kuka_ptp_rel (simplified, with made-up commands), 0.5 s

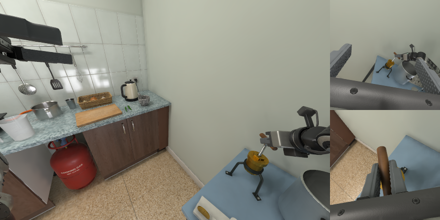R joints 68 52 -64 108 -128 66 40, 570 -196 254, 69 19 -70, 27 -96 1, 16. L joints 18 67 68 133 -64 89 35, 255 307 560, 82 -54 -16, -48 -82 29, 110. Torso joints 477. Base. Camera 123 37 558, 81 36 -47, 40 -91 0

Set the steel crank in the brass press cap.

R: PTP_REL {A1 0.55, A2 -5.29, A3 -0.69, A4 0.85, A5 -9.80, A6 12.02, A7 16.68}
R: GRIP(56.3)
L: PTP_REL {A1 0.04, A2 0.02, A3 0.08, A4 0.03, A5 0.06, A6 0.04, A7 0.07}
